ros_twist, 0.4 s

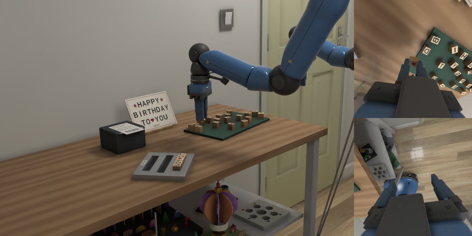R 549 -291 98, 0 0 -100, 0 -100 0, 94. L 542 310 85, 0 -1 -100, 40 -92 1, 21. Base. Camera -536 1363 505, 73 -63 -27, -66 -75 -4

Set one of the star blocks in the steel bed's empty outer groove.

right_twist: {linear: {x: 0.000, y: 0.000, z: 0.000}, angular: {x: 0.00, y: 0.00, z: 0.00}}
right_gripper: {position: 0.094}
left_twist: {linear: {x: -0.054, y: 0.252, z: -0.002}, angular: {x: -0.01, y: 0.01, z: -1.21}}
left_gripper: {position: 0.000}
cmd_vel: {linear: {x: 0.000, y: 0.000}, angular: {z: 0.000}}
